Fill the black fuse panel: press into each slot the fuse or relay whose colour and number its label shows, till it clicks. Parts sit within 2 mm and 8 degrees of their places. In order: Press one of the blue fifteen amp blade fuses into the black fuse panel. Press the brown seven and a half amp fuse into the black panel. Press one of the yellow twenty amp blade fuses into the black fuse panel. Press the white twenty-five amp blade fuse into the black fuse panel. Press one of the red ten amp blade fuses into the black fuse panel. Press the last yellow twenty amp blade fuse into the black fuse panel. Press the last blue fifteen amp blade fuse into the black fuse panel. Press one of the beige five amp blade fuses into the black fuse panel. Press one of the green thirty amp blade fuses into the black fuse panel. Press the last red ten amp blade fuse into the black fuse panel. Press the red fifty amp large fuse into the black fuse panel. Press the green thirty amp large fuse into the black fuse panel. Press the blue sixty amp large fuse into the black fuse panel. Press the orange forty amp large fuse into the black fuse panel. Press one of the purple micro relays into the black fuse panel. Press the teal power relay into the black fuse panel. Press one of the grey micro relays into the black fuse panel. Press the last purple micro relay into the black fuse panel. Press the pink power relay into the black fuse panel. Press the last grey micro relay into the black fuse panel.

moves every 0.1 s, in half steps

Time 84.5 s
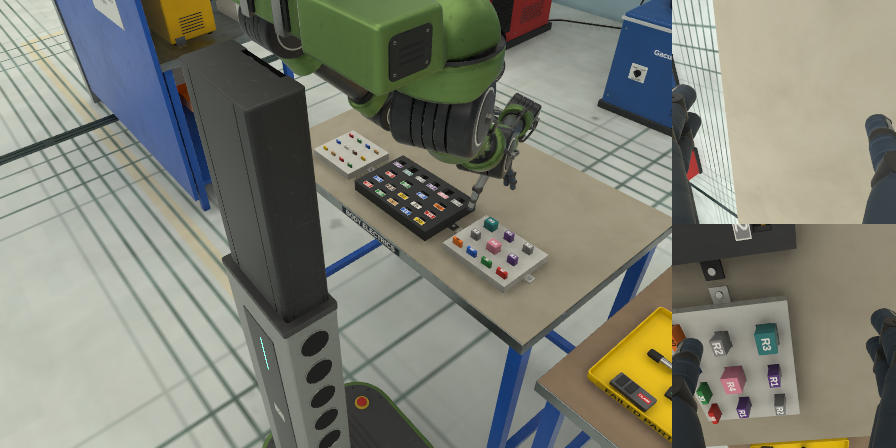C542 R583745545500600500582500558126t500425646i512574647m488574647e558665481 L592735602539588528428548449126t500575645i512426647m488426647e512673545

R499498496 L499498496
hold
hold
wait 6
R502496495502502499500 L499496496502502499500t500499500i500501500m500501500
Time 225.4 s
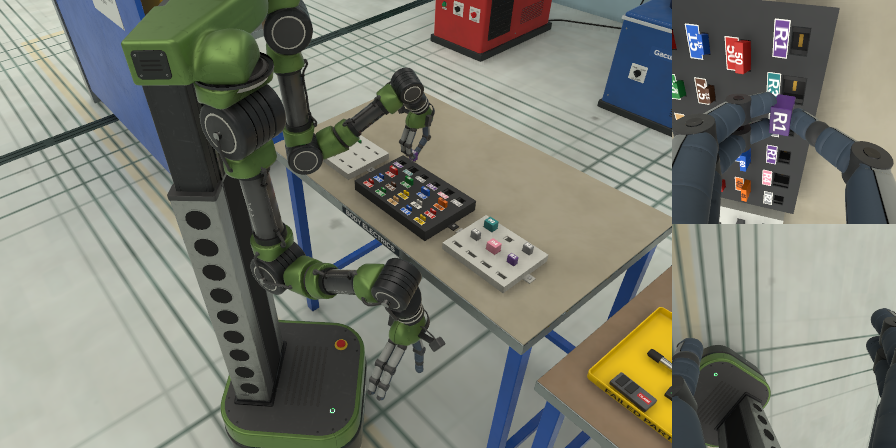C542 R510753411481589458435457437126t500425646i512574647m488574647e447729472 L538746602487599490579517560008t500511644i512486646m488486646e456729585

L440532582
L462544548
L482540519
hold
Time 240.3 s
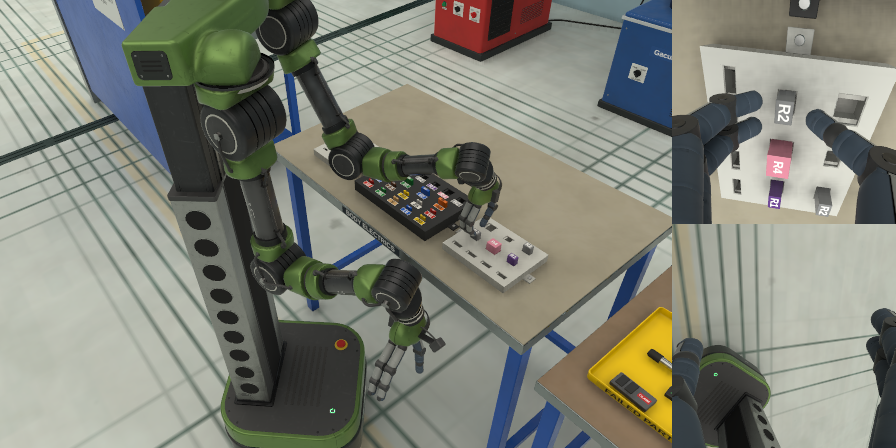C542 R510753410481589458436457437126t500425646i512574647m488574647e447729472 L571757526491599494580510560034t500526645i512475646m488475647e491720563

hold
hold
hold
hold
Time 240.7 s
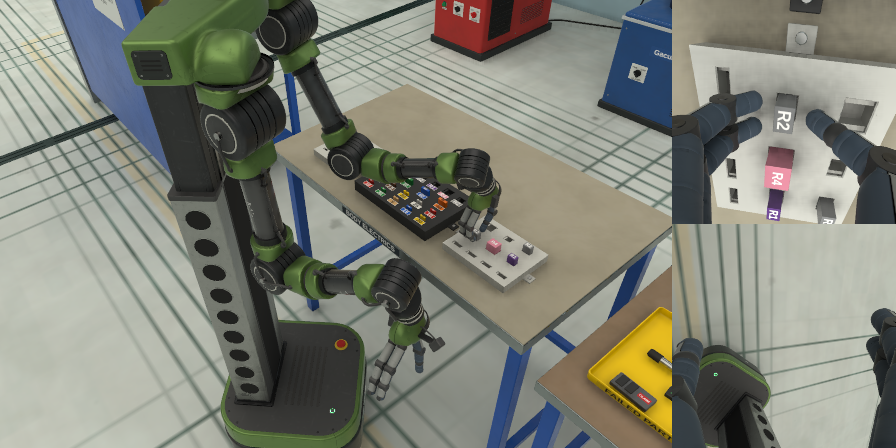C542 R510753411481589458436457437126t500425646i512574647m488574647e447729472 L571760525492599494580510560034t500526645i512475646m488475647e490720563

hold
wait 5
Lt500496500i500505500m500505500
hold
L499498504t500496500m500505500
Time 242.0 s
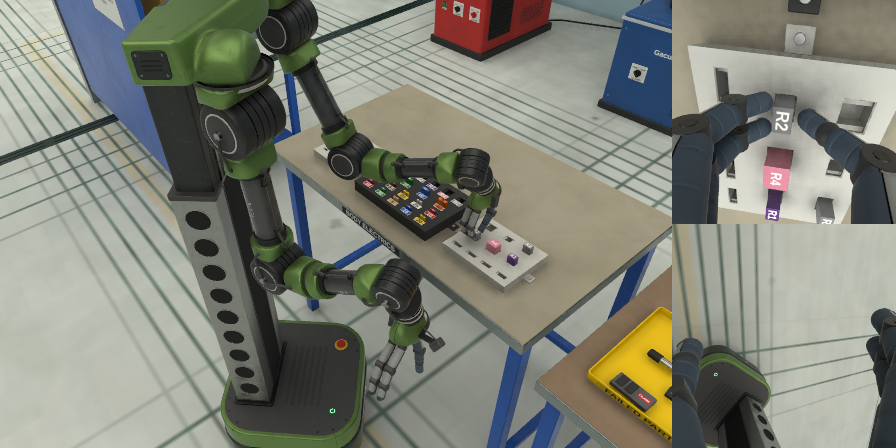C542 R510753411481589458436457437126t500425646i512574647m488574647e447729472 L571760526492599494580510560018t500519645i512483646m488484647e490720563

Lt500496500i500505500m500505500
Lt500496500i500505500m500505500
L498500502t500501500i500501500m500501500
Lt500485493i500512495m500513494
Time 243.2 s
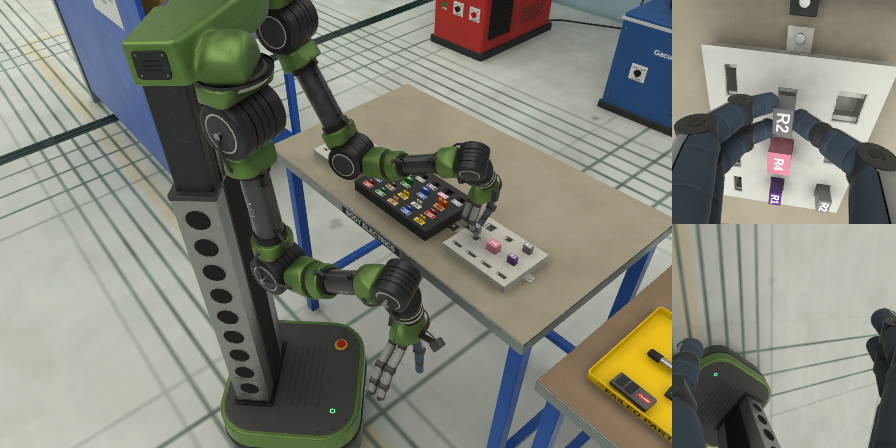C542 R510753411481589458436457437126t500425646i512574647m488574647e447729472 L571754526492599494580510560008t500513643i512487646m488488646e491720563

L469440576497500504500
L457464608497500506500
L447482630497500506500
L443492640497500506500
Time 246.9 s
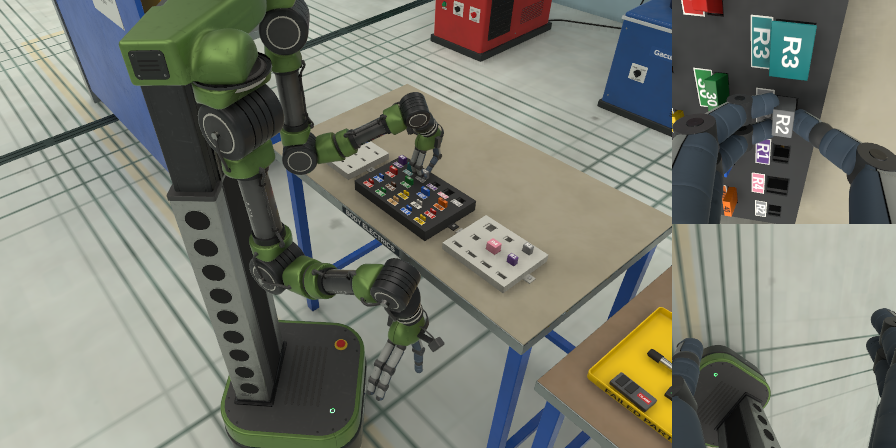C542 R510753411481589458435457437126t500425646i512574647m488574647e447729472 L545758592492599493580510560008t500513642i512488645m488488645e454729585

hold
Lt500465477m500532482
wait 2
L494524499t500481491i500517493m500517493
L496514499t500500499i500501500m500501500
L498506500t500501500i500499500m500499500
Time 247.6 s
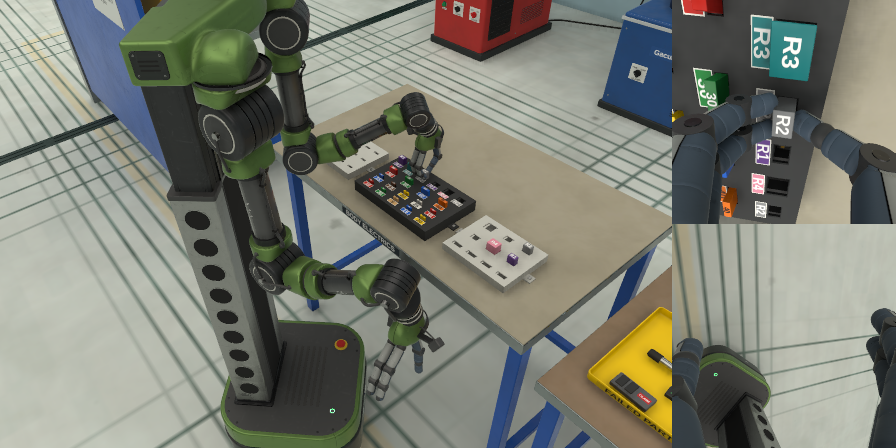C542 R510753411481589458435457437126t500425646i512574647m488574647e447729472 L545759592491599493579511560011t500515641i512487645m488487646e455729585

L498496500t500502500i500498500m500498500
L498466500t500502500i500497500m500497500
L501444494
L514436468t500501500
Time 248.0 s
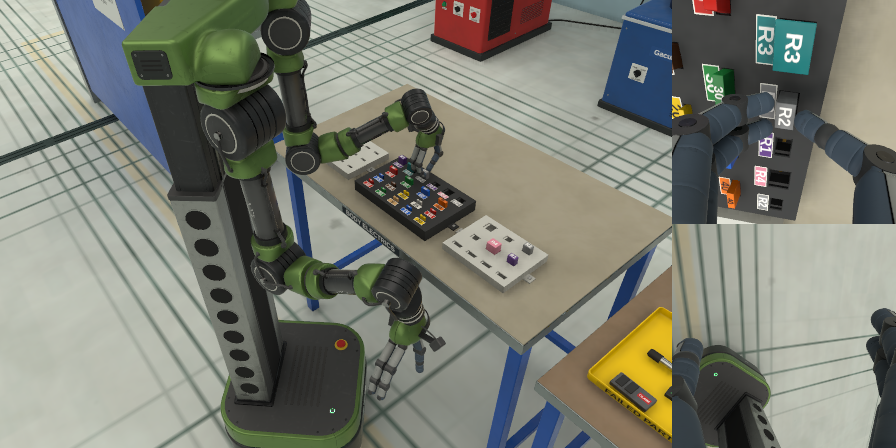C542 R510753411481589458436456437126t500425646i512574647m488574647e447729472 L545754591491599493579512560016t500517642i512484645m488484646e456729585

L530444437
L547464401t500502502i500496501m500496501
L560482379502500498500t500503503m500495501
L567494364t500504503i500496501
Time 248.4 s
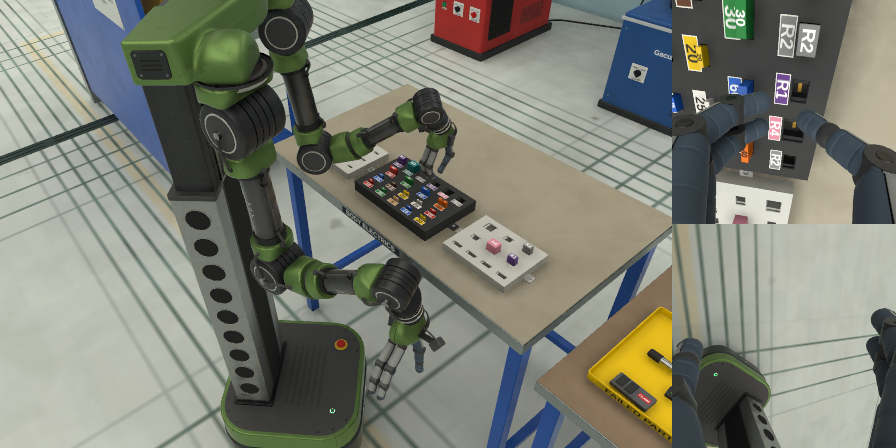C542 R510753411481589458436456437126t500425646i512574647m488574647e447729472 L553749577491599494579511560022t500519644i512481646m488480646e465729583

L567500360t500503502
L568502358t500503501
L568502358i500499500m500499500
L568502358
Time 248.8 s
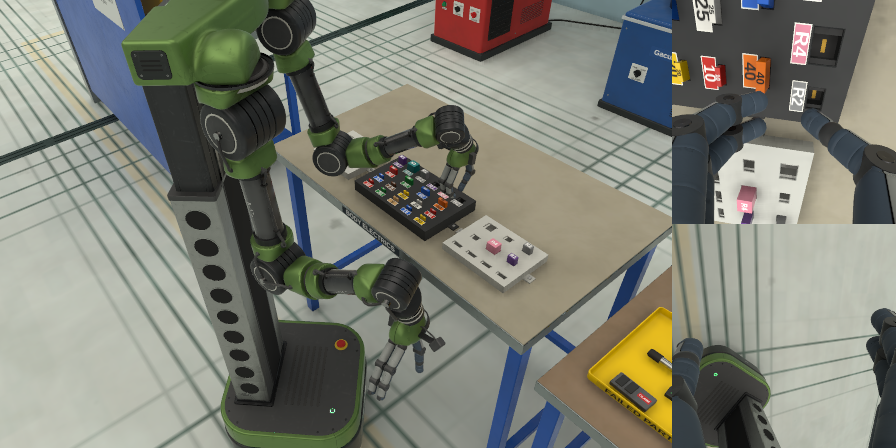C542 R510753411481589458436456437126t500425646i512574647m488574647e447729472 L563749555491599495579510560026t500522645i512479646m488479647e478726577

L568502358
L568502358
L568502358
L568502358
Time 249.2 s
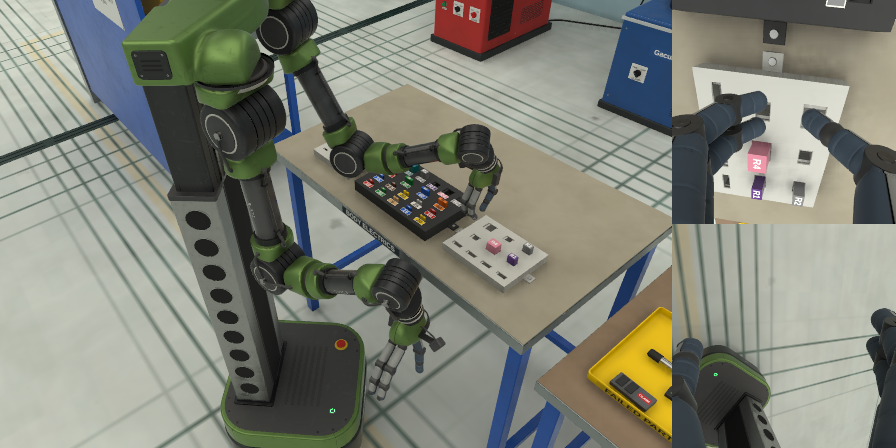C542 R510753411481589458436456437126t500425646i512574647m488574647e447729472 L573750535491599495579511560027t500523645i512479646m488478647e491720566

L570502359
L569502361
L567504364
L557518381
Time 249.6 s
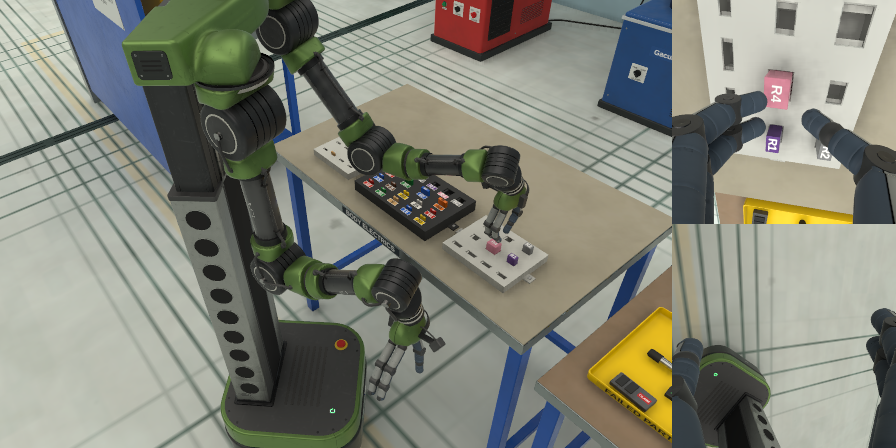C542 R510753411481589458436457437126t500425646i512574647m488574647e447729472 L584751513491599495579511560027t500523645i512479646m488478647e504709553

L545534403
L528550440
L514554470
L503542493
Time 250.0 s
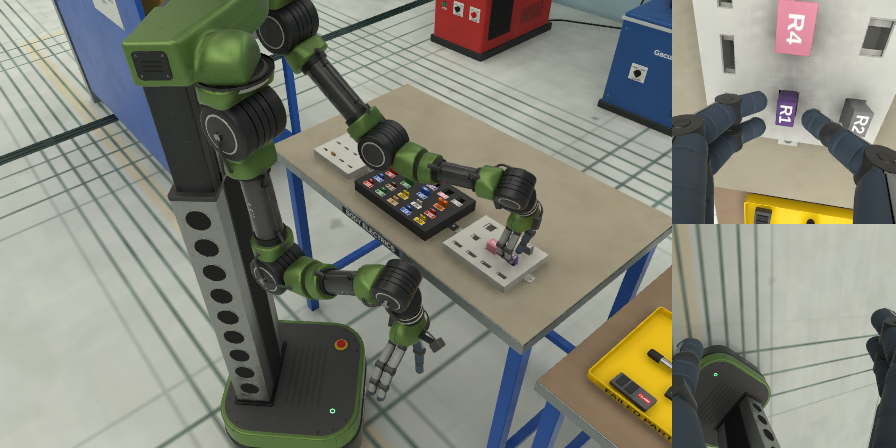C542 R510753410481589459436457437126t500425646i512574647m488574647e447729472 L590758500491599495579511560027t500523645i512479646m488478647e511700544

hold
hold
L498502502
hold
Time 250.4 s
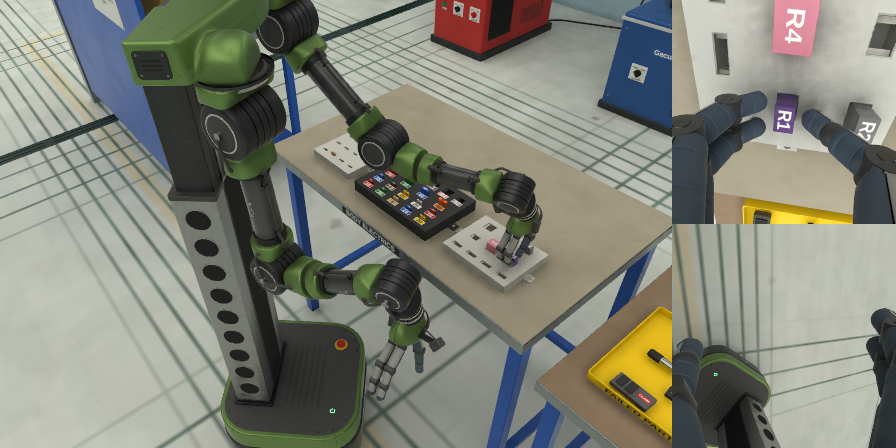C542 R510753411481589458436457437126t500425646i512574647m488574647e447729472 L590760500491599494579511560027t500523645i512479646m488478647e511700544

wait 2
L499498504t500496500i500504500m500504500
Lm500505500
Lt500495500i500505500m500505500
Lt500495500i500505500m500505500
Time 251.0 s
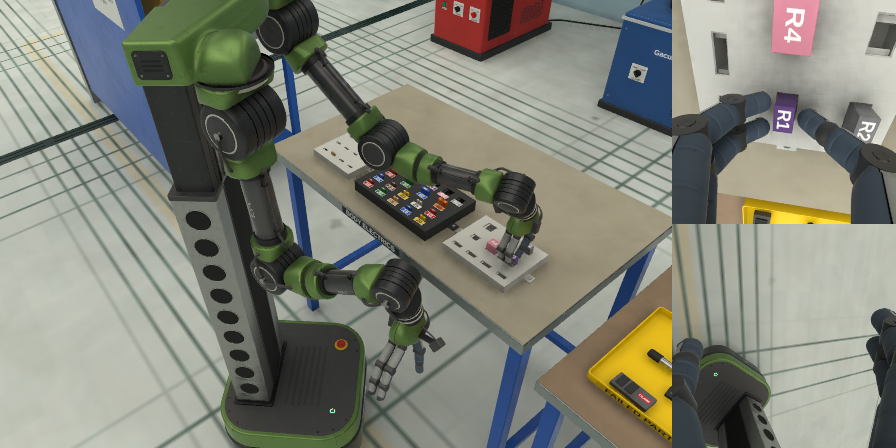C542 R510753411481589458436457437126t500425646i512574647m488574647e447729472 L590760500491599494579511560019t500519645i512482646m488482647e511700544

Lt500496500i500505500m500505500
Lt500495500i500505500m500505500
Lt500501500i500505500m500505500
Lt500492497i500506498m500506498
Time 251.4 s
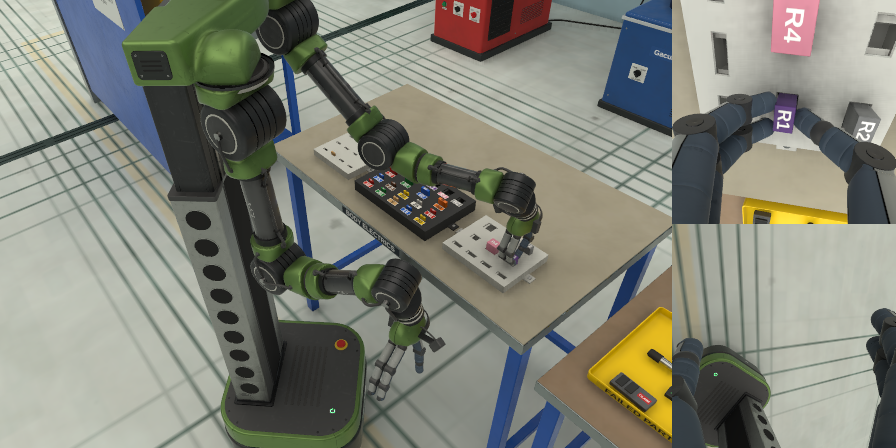C542 R510753410481589458436457437126t500425646i512574647m488574647e447729472 L590760500491599494579511560013t500516646i512486647m488486647e511700544

Lt500476487i500518491m500519491
Lt500462474i500528483m500529483
L497496504t500461472i500531482m500532481
L497480504i500531482m500532481
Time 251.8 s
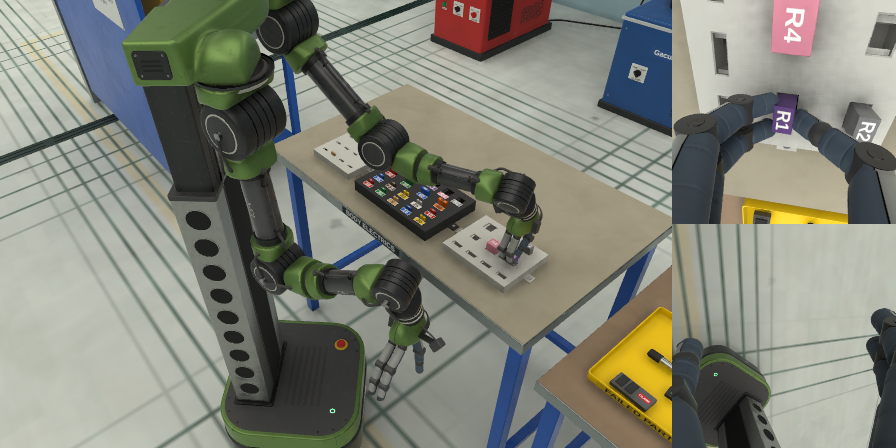C542 R510753410481589458436457437126t500425646i512574647m488574647e447729472 L590760500491599494579511560008t500513643i512488646m488487646e511700544

L497460504t500464475
L494436509
L490422519
L477430548498500502500
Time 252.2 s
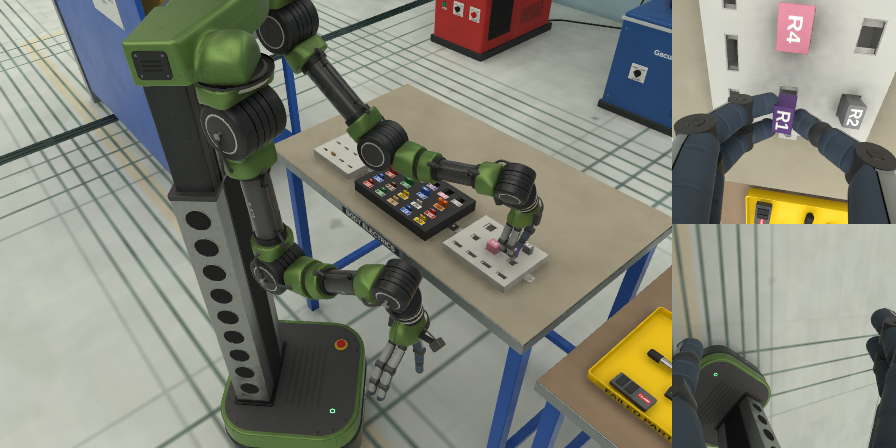C542 R510753410481589458436457437126t500425646i512574647m488574647e447729472 L590753501492599494579510560008t500513643i512488646m488487646e510701545

L462448580497500504500
L448470610497500506500
L442484625497500506500
L438492633497500507500
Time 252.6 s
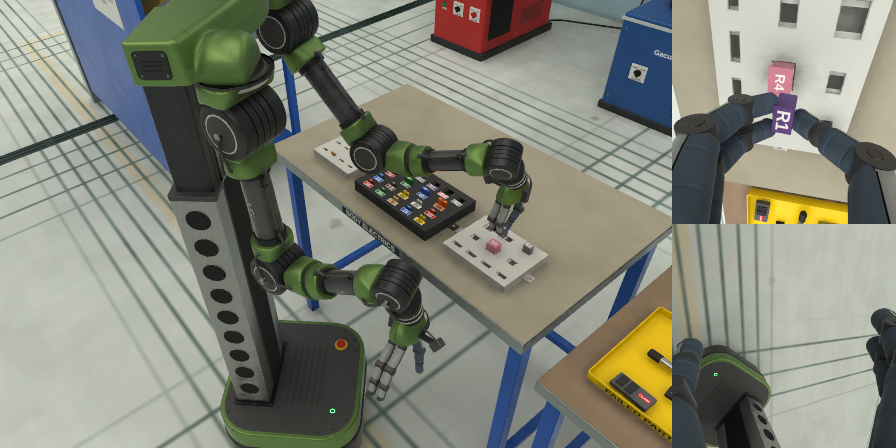C542 R510753411481589459436457437126t500425646i512574647m488574647e447729472 L584746515490599492579513560008t500513643i512488646m488487646e504709554

L436498634
L436498634497500506500
L436500634i500532481m500533480
L434498634
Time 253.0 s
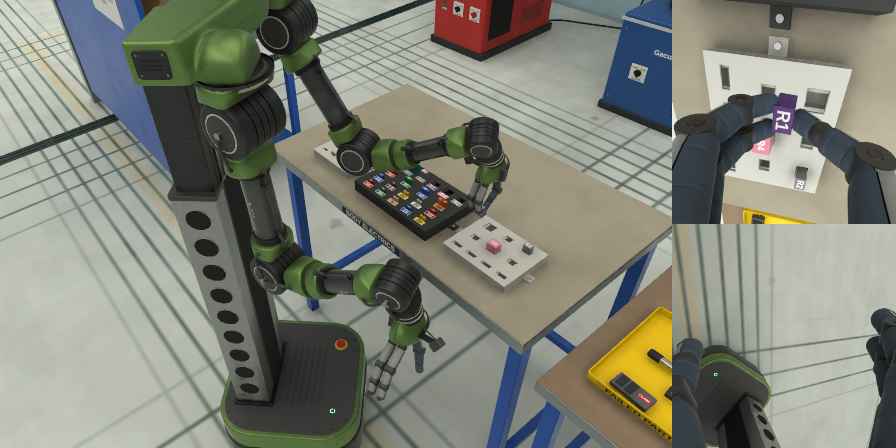C542 R510753411481589459436457437126t500425646i512574647m488574647e447729472 L574746535487599490579516560008t500513643i512488646m488487646e495719566

L436498634
L436498634
L436500634
L436500634
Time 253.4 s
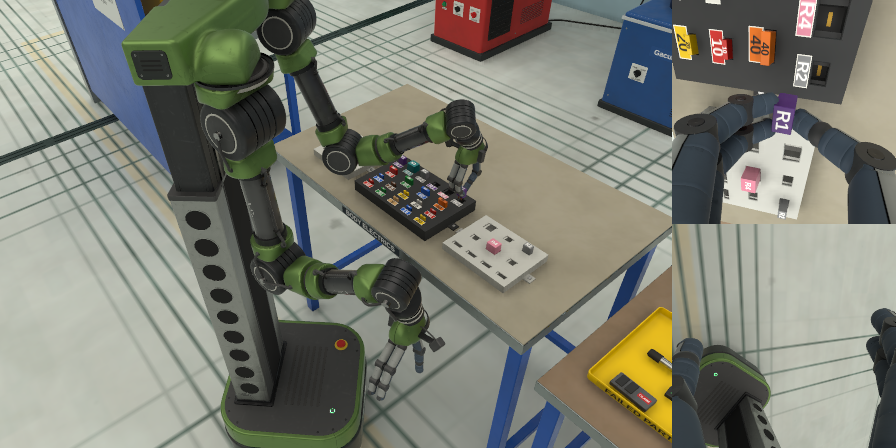C542 R510753411481589458435457437126t500425646i512574647m488574647e447729472 L565746556487599490579516559008t500513643i512488646m488487646e484724576

L436500632
L440508625
L444518613
L458534580
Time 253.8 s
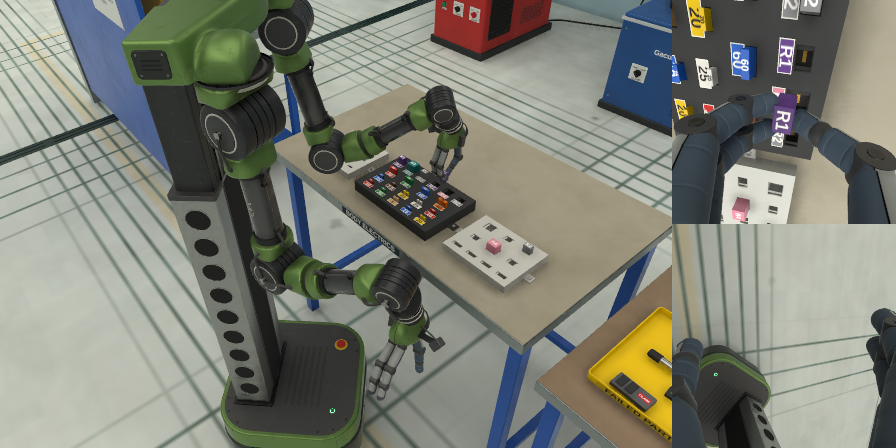C542 R510753411481589458435457437126t500425646i512574647m488574647e447729472 L556747576487599490579516559008t500513643i512488646m488487646e473728582

L475544546
L488536520
hold
hold
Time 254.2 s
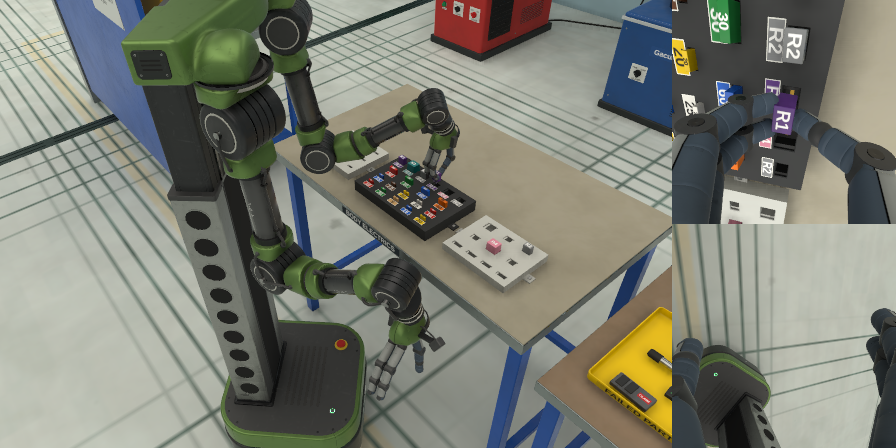C542 R510753411481589458436457437126t500425646i512574647m488574647e447729472 L553753582487599490579517559008t500513643i512488646m488487646e467728584

hold
Lt500464476m500533479
hold
L500500500
